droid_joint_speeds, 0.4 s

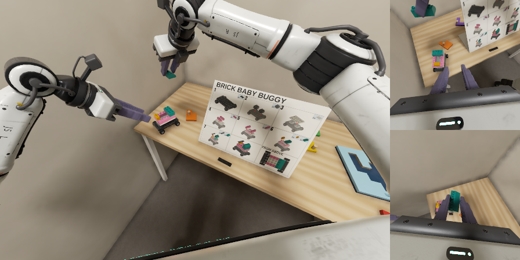R joints 98 14 -81 69 -108 68 32, 684 10 310, 59 28 -76, 44 -90 0, 31. L joints 51 38 -32 110 -109 87 -6, 528 118 224, 37 -53 -77, -82 -57 0, 39. Torso joints 372. Base. Head -9 48. Camera 148 -12 539, 66 -11 -74, -16 -99 0

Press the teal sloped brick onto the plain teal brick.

[-0.36, -0.14, -0.15, -0.19, -0.22, -0.40, -0.05, 0.84, 0.00, 0.00, 0.00, 0.00, 0.00, 0.00, 0.00, 0.69, 0.000, 0.000, 0.000, 0.000, 0.00, 0.00]
